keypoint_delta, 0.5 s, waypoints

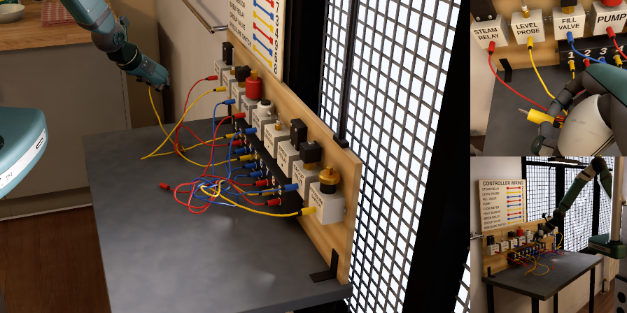R -225 600 1420, -22 72 66, 93 35 -8, 0, tips 18 37 105, 18 58 107, 7 45 63. Base. Camera 808, 0 50 87, 100 0 0

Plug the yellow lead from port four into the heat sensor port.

R581475395547492520539498504t501517489i503484490m500500500 B500500500
